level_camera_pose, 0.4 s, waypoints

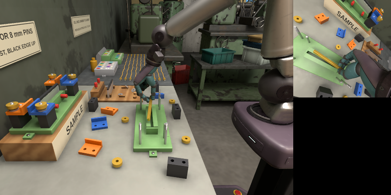R 15 317 644, 33 95 0, -94 33 4, 3, tips 15 36 124, 23 55 125, 6 54 125, -10 42 56, -22 42 51. Base. Camera 408, 0 44 90, 100 -1 0
R504579411533595500406533504003t500500500i500500500m500500500r500500500l500500500 B500500500

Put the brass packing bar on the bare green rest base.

R504582411534594499406534502000t501516494i498491497m499492496l501500501
